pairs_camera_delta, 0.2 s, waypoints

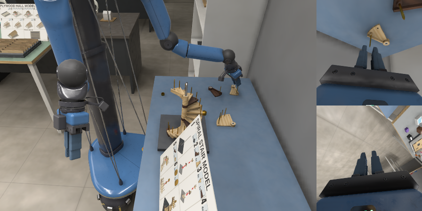R -241 135 605, -7 98 17, 73 16 -66, 16. L 471 -136 1284, 48 54 69, -38 -58 72, 16. Base. Camera 1544, -2 -77 -64

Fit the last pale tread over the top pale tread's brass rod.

R: position x=-1 y=+0 z=+0 | L: position x=+0 y=-1 z=+1 rotation rx=+0.0 ry=-0.2 rz=-0.2 | base forward=+0 left=+0 turn_left=+0.0
